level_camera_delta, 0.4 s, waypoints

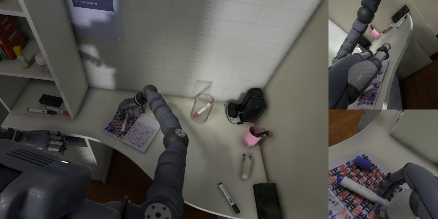R -121 937 647, -7 99 -13, -99 -6 12, 12, tips 15 33 124, 23 60 125, 6 60 125, -10 43 56, -22 42 51. L -354 790 367, 33 94 10, -94 34 -4, 0, tips 65 -96 80, 23 -80 105, 5 -84 111, -13 -78 106, -32 -69 91. Camera 957, 7 79 61, 100 -9 0

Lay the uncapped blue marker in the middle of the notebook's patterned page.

R500504500500500500507t500496500i500504500m500504500r500500500l501499501 L500500501499500499500t500500500i500500500m500500500r500500500l500500500
